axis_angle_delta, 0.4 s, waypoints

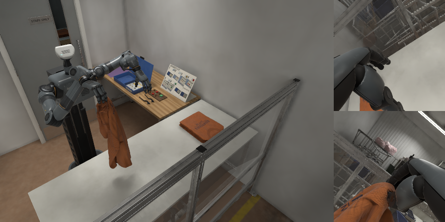R 660 -118 1495, 56 0 -83, 83 0 56, 0, tips 19 43 121, 25 59 125, 6 59 127, -13 49 121. L 521 298 1327, 0 0 -100, -100 0 0, 96, tips 17 13 122, 29 -106 123, 6 -107 125, -18 -107 121. Base. Camera 1585 -662 2195, -51 61 -60, 75 66 2

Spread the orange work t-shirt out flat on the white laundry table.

right position: 0.0 0.0 3.7; rotation: 0.78 0.52 0.36 0.2; thumb: 0.3 2.4 -1.2; index: -0.2 -2.2 -1.0; middle: 0.0 -1.5 -0.7; ring: 0.0 0.1 0.0
left position: 0.0 0.0 3.7
